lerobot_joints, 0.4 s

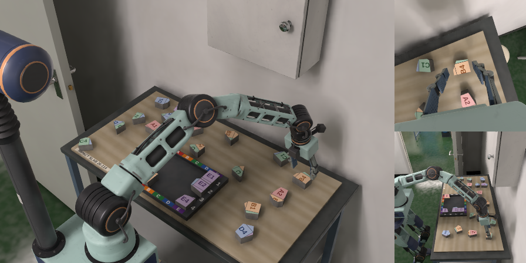R joints 3 66 -35 59 44 52 -34, 722 -215 909, 26 -3 -96, -11 -99 0, 71. Torso joints 407. Base. Camera -397 -698 2094, 57 50 -65, 64 -77 -3
{"j1.pos": 2.6, "j2.pos": 65.8, "j3.pos": -34.7, "j4.pos": 58.7, "j5.pos": 44.4, "j6.pos": 51.6, "j7.pos": -33.9, "grip.pos": 51, "t1.pos": 407.1, "forward.pos": 0.0, "left.pos": 0.0, "turn_left.pos": 0.0}

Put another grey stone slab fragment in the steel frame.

{"j1.pos": 2.6, "j2.pos": 66.4, "j3.pos": -34.2, "j4.pos": 59.1, "j5.pos": 44.7, "j6.pos": 50.4, "j7.pos": -34.3, "grip.pos": 51, "t1.pos": 407.1, "forward.pos": 0.0, "left.pos": -0.1, "turn_left.pos": 0.0}
